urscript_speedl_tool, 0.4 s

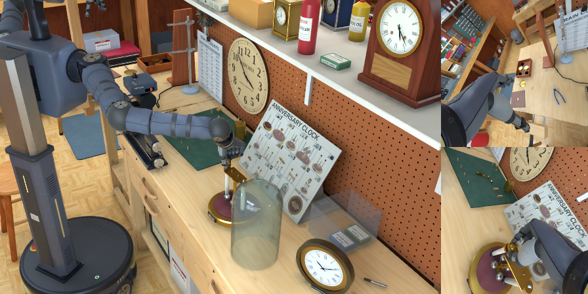R 28 932 1349, 0 100 -1, 41 1 91, 10, tips 14 29 124, 15 62 125, 6 45 63, -11 43 56, -22 42 51. L -582 654 2196, 0 100 0, -48 0 -88, 96, tips 15 12 123, 21 -106 124, 4 -106 125, -13 -107 122, -28 -104 102. Base. Camera 1111, 0 54 84, 100 0 0

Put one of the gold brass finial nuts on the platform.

speedl(in_tool([-0.002, 0.000, 0.001, 0.00, 0.01, 1.57]), a=5) # right
rq_move(255) # right
set_thumb([0.001, -0.002, 0.000]) # right
set_index([0.000, 0.003, 0.001]) # right
set_middle([0.000, 0.000, 0.000]) # right
set_ring([0.000, 0.000, 0.000]) # right
set_little([0.000, 0.000, 0.000]) # right
speedl(in_tool([0.000, 0.000, 0.000, 0.00, 0.00, 0.00]), a=5) # left
rq_move(0) # left
set_thumb([0.000, 0.000, 0.000]) # left
set_index([0.000, 0.000, 0.000]) # left
set_middle([0.000, 0.000, 0.000]) # left
set_ring([0.000, 0.000, 0.000]) # left
set_little([0.000, 0.000, 0.000]) # left
set_base([0.000, 0.000, 0.000])
